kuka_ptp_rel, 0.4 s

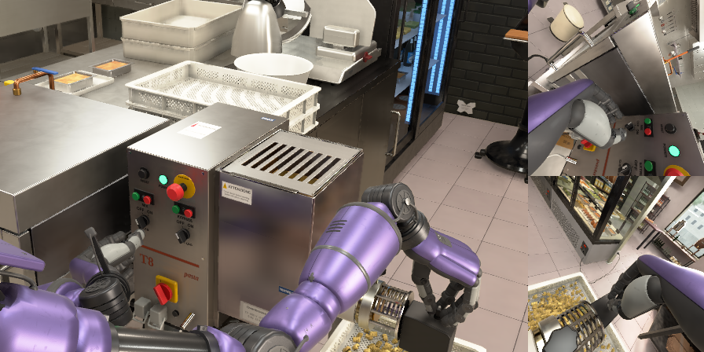R joints 57 20 -12 57 -7 -81 52, 1030 -654 852, 8 -1 -100, 58 -82 5, 0, tips 28 68 217, 37 91 218, 7 93 219, -22 89 213, -48 92 191. L joints 27 -13 -60 91 114 116 7, 703 17 939, 98 21 0, 18 -85 50, 30, tips 27 -54 218, 37 -110 220, 7 -110 220, -22 -111 213, -48 -115 191. Torso joints 441. Camera -240 -968 1763, 76 49 -43, 56 -83 4

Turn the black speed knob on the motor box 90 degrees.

R: PTP_REL {A1 0.93, A2 -0.72, A3 -0.10, A4 -1.75, A5 -1.64, A6 -0.81, A7 2.72}
R: SET_thumb({thumb_x -1.2, thumb_y -22.6, thumb_z 7.6})
R: SET_index({index_x 0.7, index_y 9.1, index_z 3.2})
R: SET_middle({middle_x -0.3, middle_y 8.5, middle_z 3.1})
L: GRIP(30.6)
